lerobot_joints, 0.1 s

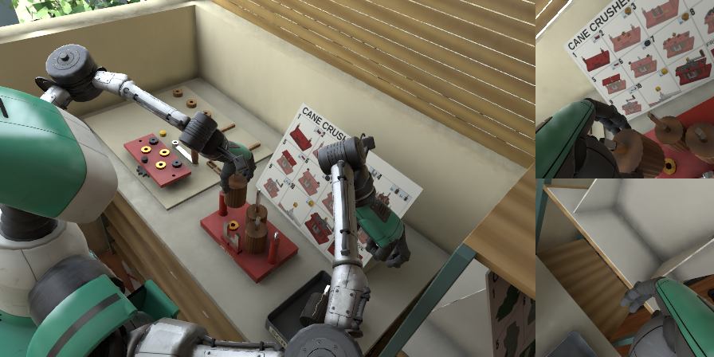R joints 138 61 -108 100 73 -115 105, 513 -386 259, 0 0 -100, 20 -98 0, 68, tips 15 5 125, 24 88 126, 6 88 125, -10 40 66, -22 39 59. L joints 126 22 -97 107 76 -84 86, 497 -30 197, -1 2 -100, -100 -1 1, 48, tips 15 -15 124, 23 -79 125, 7 -79 125, -10 -43 56, -22 -41 51. Torso joints 181. Base. Camera 9 -489 846, 59 44 -68, 66 -74 9
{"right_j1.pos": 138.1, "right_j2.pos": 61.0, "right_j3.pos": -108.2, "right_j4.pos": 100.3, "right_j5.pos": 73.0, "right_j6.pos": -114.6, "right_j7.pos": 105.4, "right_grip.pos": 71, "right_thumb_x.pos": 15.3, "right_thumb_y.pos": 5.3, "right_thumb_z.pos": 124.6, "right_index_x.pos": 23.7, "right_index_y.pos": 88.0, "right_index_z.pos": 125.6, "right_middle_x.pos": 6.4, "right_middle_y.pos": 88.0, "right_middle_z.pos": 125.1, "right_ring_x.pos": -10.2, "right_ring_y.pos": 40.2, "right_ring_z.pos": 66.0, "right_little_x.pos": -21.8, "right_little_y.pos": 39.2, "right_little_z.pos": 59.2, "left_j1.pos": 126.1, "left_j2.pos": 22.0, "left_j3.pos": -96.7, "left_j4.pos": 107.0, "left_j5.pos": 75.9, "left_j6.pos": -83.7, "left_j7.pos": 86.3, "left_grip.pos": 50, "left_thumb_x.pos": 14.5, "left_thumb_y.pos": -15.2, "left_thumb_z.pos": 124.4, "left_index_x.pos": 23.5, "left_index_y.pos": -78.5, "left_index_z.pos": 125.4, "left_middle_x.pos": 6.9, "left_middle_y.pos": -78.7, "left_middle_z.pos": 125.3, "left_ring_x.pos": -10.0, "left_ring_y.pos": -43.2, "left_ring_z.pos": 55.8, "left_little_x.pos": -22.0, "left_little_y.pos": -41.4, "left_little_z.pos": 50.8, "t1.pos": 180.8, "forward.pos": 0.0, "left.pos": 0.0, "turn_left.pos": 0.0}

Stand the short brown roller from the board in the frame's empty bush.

{"right_j1.pos": 138.1, "right_j2.pos": 61.0, "right_j3.pos": -108.2, "right_j4.pos": 100.3, "right_j5.pos": 72.9, "right_j6.pos": -114.6, "right_j7.pos": 105.4, "right_grip.pos": 70, "right_thumb_x.pos": 15.2, "right_thumb_y.pos": 5.6, "right_thumb_z.pos": 124.6, "right_index_x.pos": 23.6, "right_index_y.pos": 88.0, "right_index_z.pos": 125.5, "right_middle_x.pos": 6.4, "right_middle_y.pos": 87.8, "right_middle_z.pos": 125.1, "right_ring_x.pos": -10.2, "right_ring_y.pos": 40.3, "right_ring_z.pos": 65.3, "right_little_x.pos": -21.6, "right_little_y.pos": 39.2, "right_little_z.pos": 59.1, "left_j1.pos": 123.8, "left_j2.pos": 23.1, "left_j3.pos": -98.2, "left_j4.pos": 109.0, "left_j5.pos": 73.0, "left_j6.pos": -81.6, "left_j7.pos": 86.8, "left_grip.pos": 35, "left_thumb_x.pos": 15.7, "left_thumb_y.pos": -42.2, "left_thumb_z.pos": 118.5, "left_index_x.pos": 21.2, "left_index_y.pos": -64.5, "left_index_z.pos": 123.3, "left_middle_x.pos": 7.2, "left_middle_y.pos": -64.6, "left_middle_z.pos": 121.4, "left_ring_x.pos": -10.3, "left_ring_y.pos": -42.6, "left_ring_z.pos": 56.1, "left_little_x.pos": -21.7, "left_little_y.pos": -41.4, "left_little_z.pos": 50.7, "t1.pos": 180.8, "forward.pos": 0.0, "left.pos": 0.0, "turn_left.pos": 0.0}
